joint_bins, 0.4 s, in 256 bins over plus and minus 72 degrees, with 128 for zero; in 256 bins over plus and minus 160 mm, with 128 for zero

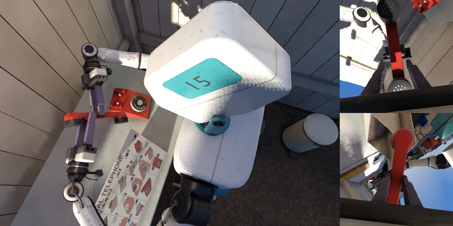R joints 61 6 -30 54 111 -103 150, 478 44 319, -49 84 -22, -70 -23 68, 31. L joints 37 56 -39 109 -43 37 -25, 494 78 349, 30 -95 -2, 70 23 -68, 56. Torso joints 394. Base. Camera 114 216 1058, 13 -34 -93, -95 -33 -1

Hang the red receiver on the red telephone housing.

128 128 128 128 128 128 128 0 117 137 140 129 139 135 120 112 128 128 128 128
